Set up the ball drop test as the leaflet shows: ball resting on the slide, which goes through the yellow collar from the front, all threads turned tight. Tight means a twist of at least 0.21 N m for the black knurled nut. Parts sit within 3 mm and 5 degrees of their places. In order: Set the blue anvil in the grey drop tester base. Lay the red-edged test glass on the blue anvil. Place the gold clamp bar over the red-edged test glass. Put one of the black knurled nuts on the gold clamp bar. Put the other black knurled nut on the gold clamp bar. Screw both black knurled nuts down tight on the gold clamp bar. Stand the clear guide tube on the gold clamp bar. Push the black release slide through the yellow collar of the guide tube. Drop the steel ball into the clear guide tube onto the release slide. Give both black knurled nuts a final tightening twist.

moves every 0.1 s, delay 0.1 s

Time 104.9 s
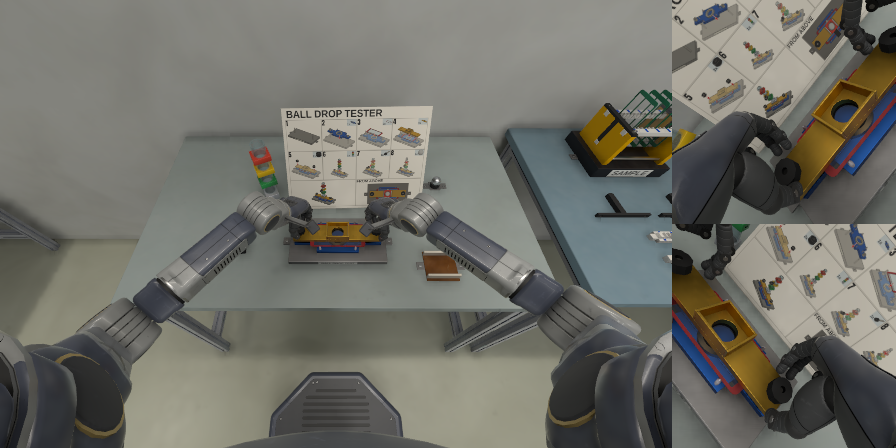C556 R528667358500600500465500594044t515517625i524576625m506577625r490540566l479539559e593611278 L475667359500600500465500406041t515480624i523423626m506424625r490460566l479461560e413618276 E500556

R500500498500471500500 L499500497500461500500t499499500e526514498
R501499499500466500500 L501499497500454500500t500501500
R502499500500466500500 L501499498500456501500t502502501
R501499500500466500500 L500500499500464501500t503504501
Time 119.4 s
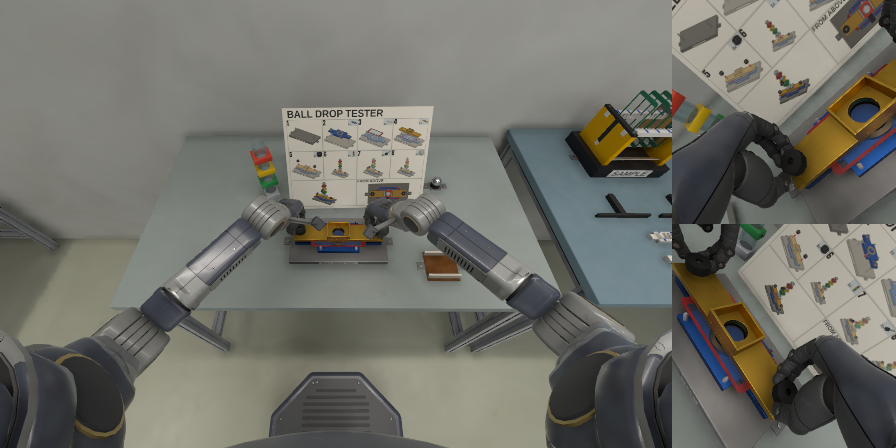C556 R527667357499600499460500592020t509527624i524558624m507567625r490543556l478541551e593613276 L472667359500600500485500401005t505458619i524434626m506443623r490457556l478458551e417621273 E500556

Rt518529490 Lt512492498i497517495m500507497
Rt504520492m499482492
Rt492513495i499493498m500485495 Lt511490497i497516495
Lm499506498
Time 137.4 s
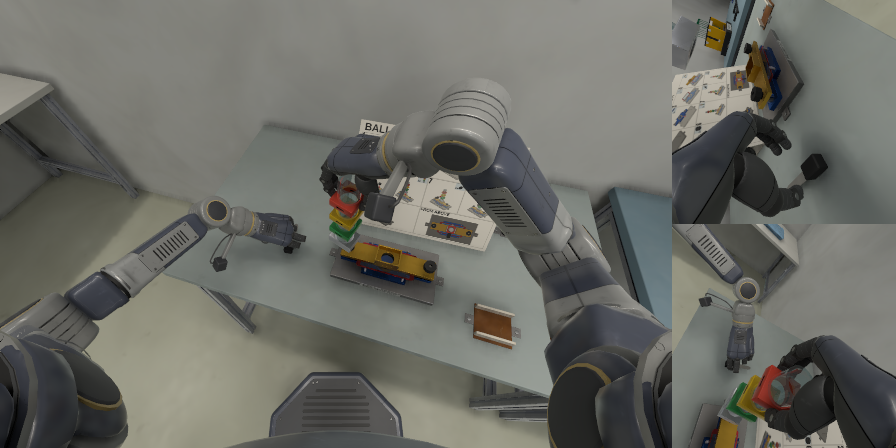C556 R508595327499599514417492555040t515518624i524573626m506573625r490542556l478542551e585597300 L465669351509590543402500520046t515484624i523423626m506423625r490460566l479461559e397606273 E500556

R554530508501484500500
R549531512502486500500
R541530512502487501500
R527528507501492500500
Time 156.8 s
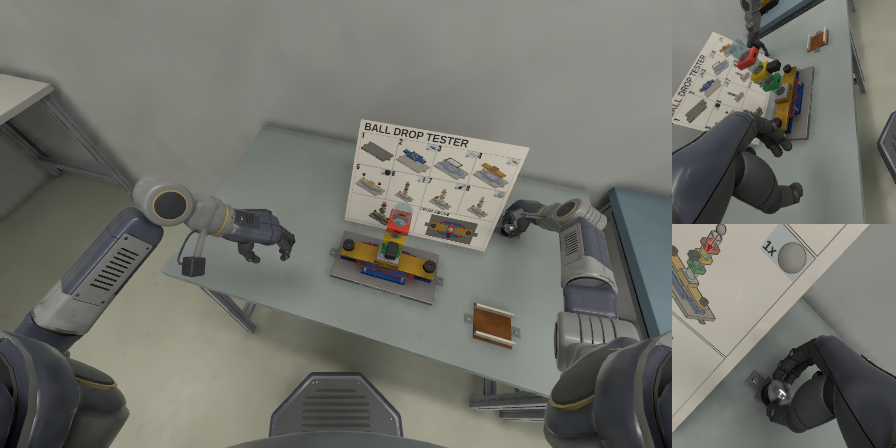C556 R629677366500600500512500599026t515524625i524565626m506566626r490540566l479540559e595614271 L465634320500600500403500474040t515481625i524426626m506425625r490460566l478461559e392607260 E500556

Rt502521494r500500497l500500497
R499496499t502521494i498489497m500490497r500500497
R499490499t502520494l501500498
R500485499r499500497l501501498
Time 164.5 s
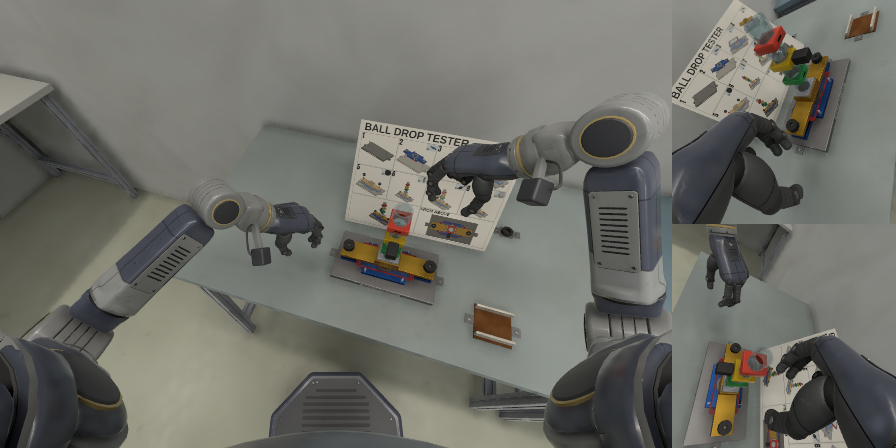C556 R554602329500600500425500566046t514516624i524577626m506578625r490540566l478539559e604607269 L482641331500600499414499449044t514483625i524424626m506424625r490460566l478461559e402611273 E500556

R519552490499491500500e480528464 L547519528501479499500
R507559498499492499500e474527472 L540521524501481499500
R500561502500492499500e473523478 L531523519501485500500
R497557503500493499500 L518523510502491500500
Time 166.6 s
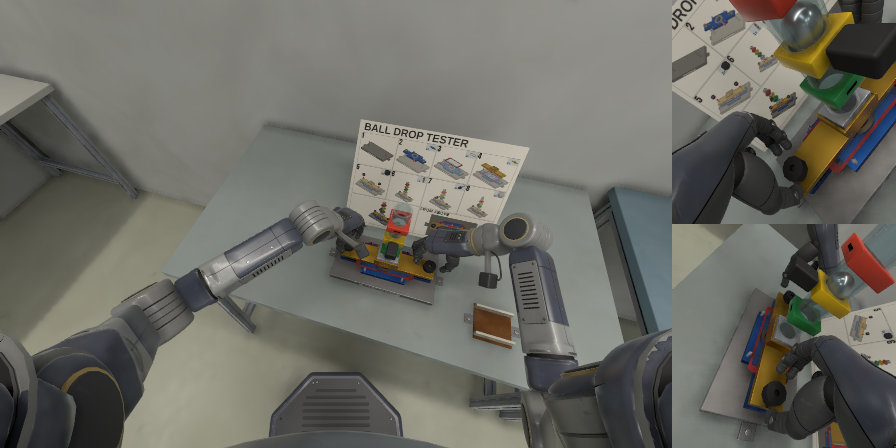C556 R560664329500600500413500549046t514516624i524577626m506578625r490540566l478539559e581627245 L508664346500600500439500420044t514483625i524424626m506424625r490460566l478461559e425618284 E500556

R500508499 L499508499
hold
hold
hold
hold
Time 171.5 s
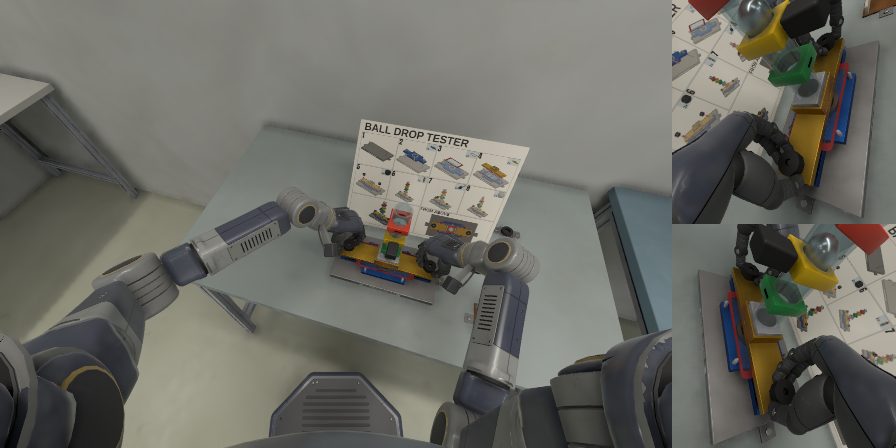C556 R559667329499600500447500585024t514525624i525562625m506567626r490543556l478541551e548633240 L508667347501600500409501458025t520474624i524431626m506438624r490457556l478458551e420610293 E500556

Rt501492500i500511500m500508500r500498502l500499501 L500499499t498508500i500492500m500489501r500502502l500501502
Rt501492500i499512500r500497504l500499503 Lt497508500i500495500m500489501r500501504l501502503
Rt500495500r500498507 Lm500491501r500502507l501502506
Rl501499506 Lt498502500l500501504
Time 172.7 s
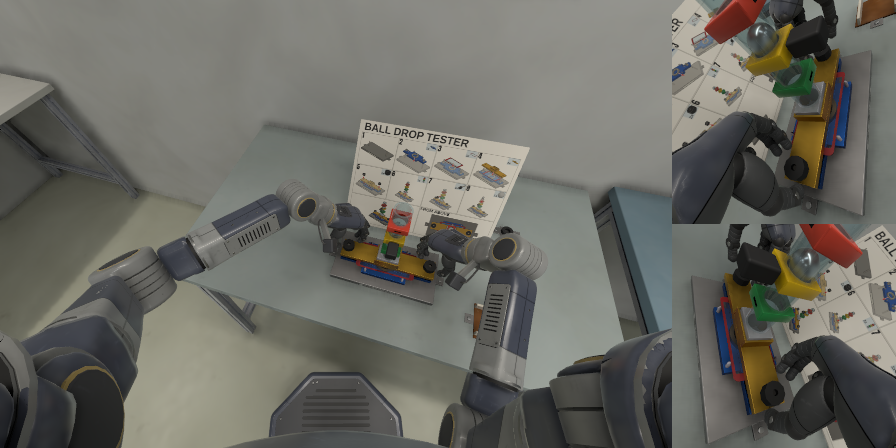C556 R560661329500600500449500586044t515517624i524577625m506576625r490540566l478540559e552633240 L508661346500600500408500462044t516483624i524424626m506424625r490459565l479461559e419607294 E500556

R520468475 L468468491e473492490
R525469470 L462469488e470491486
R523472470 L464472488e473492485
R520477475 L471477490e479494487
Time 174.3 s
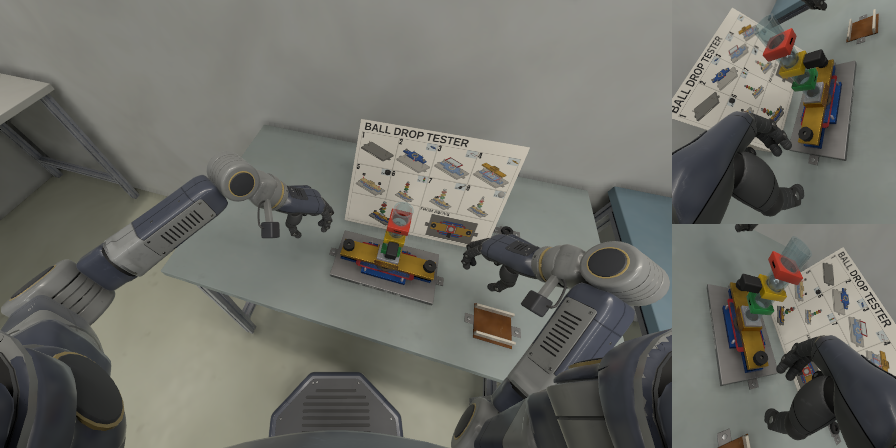C556 R576638311500600500449500586044t515517624i524577625m506576625r490540566l479539560e557633241 L485639340500600500408500461044t516483624i524424626m506424625r490460566l478461560e401602285 E500556

hold
hold
hold
hold
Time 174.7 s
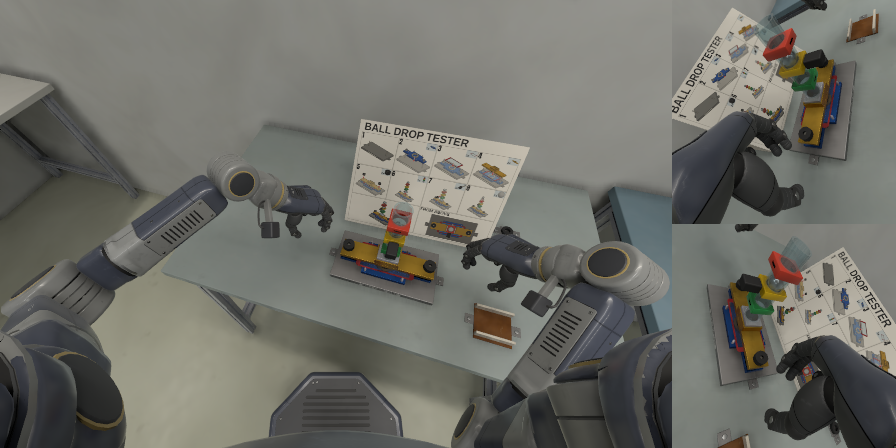C556 R576638311500600500449500586044t515517624i524577625m506576625r490540566l479539560e557633241 L485639340500600500408500461044t516483624i524424626m506424625r490460566l478461560e401602285 E500556

done
